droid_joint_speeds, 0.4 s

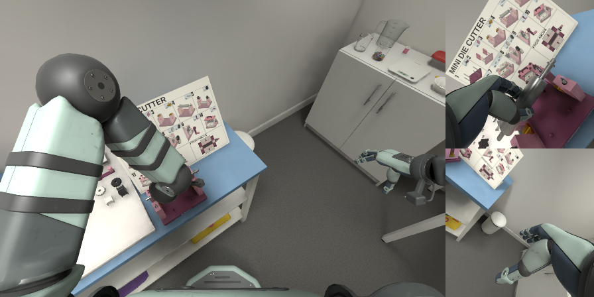R joints 139 105 58 119 71 1 -94, 389 -413 240, 2 -1 -100, 94 34 1, 81, tips 13 -10 103, 18 89 104, 4 90 105, -10 90 102. L joints 117 -3 29 127 54 31 55, 423 161 123, 1 0 -100, -90 -43 -1, 23, tips 13 -18 104, 18 -54 106, 4 -54 106, -10 -52 102. Torso joints 840. Base. Head 0 55. Camera 126 -4 743, 58 0 -82, -1 -100 0

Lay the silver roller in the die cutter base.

[0.00, 0.01, 0.00, 0.00, 0.00, 0.00, -0.01, 0.00, 0.000, 0.000, 0.000, 0.000, 0.000, 0.000, 0.000, 0.000, 0.000, 0.000, 0.000, 0.000, -0.38, -0.07, -0.15, -0.27, -0.07, 0.22, -0.02, 0.90, 0.000, 0.000, 0.000, 0.000, 0.003, -0.002, 0.000, -0.003, 0.000, 0.000, 0.000, 0.000, 0.000, 0.000, 0.000, 0.000, 0.00, 0.00]
